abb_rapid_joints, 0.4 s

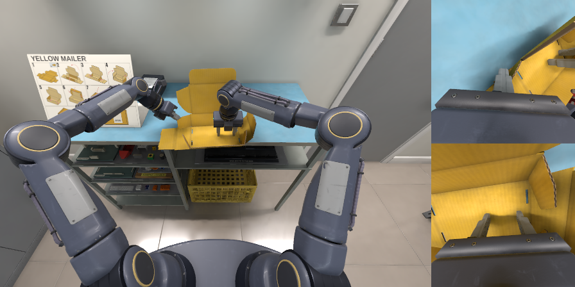R joints 4 52 50 75 -62 79 50, 566 -47 16, 18 1 -98, 3 -100 0, 56. L joints 25 47 44 67 -21 62 -21, 627 161 40, 22 -53 -82, -56 -76 34, 0. Torso joints 374. Base. Head 0 49. Camera 50 0 535, 66 0 -75, 0 -100 0
T_ROB_R: MoveAbsJ [4.0,52.5,49.8,75.5,-61.5,78.5,50.3], vmax, fine, tool0;
T_ROB_R: g_MoveTo 55.8;
T_ROB_L: MoveAbsJ [25.0,46.6,43.7,66.8,-21.0,62.1,-21.4], vmax, fine, tool0;
T_ROB_L: g_MoveTo 0.0;
Set_torso [374.1];
Set_base [0.0,0.0,0.0];
Set_head [-0.1,48.7];

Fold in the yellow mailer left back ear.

T_ROB_R: MoveAbsJ [4.2,53.0,49.5,75.8,-61.7,77.8,50.5], vmax, fine, tool0;
T_ROB_L: MoveAbsJ [26.2,41.1,43.9,80.9,-19.9,53.5,-17.2], vmax, fine, tool0;
T_ROB_L: g_MoveTo 0.2;
Set_head [-0.2,48.7];
